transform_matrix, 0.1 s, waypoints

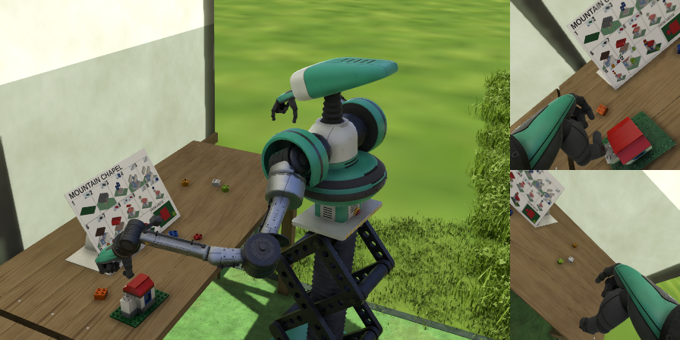R 440 -349 1093, 0 0 -100, 92 39 0, 49, tips 15 3 124, 15 91 125, 7 44 74, -10 40 66, -22 39 59. L 330 618 907, 1 -10 -100, -100 -7 0, 13, tips 17 -27 106, 18 -67 107, 7 -43 71, -10 -41 62, -22 -40 55. Base. Camera -656 1312 1798, 54 -72 -43, -79 -61 3
right matrix: -0.393 0.920 0.002 0.440 0.920 0.393 0.002 -0.349 0.001 0.003 -1.000 1.093; gripper: 0.049; thumb: 0.015 0.003 0.124; index: 0.015 0.091 0.125; middle: 0.007 0.044 0.074; ring: -0.010 0.040 0.066; little: -0.022 0.039 0.059
left matrix: 0.074 -0.997 0.005 0.330 -0.992 -0.074 -0.097 0.618 0.098 0.002 -0.995 0.907; gripper: 0.013; thumb: 0.017 -0.027 0.106; index: 0.018 -0.067 0.107; middle: 0.007 -0.043 0.071; ring: -0.010 -0.041 0.062; little: -0.022 -0.040 0.055
base: 0.000 0.000 0.000

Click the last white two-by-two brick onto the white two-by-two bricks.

right matrix: -0.393 0.920 -0.001 0.440 0.920 0.393 0.001 -0.349 0.001 0.000 -1.000 1.093; gripper: 0.050; thumb: 0.015 0.004 0.125; index: 0.015 0.092 0.125; little: -0.021 0.038 0.059
left matrix: -0.012 -1.000 -0.006 0.379 -0.997 0.012 -0.082 0.577 0.082 0.005 -0.997 0.912; gripper: 0.012; middle: 0.007 -0.043 0.073; ring: -0.010 -0.041 0.064; little: -0.022 -0.040 0.057
